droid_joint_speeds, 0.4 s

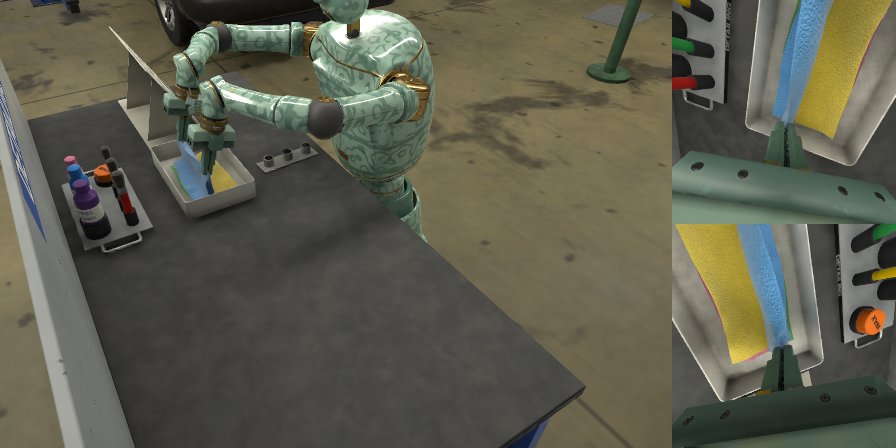R joints 111 28 -87 87 113 -105 2, 637 -131 109, 29 0 -96, 96 -1 29, 3. L joints 117 17 -97 80 117 -98 2, 638 68 108, 29 1 -96, -96 1 -29, 3. Torso joints 192. Base. Camera 956 1207 885, -41 -64 -65, -85 53 0

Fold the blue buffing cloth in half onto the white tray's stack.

[-0.01, 0.02, 0.00, 0.06, -0.04, 0.02, 0.03, 0.95, -0.01, 0.01, 0.00, 0.03, -0.01, 0.01, 0.02, 0.95, 0.000, 0.000, 0.000, 0.000]
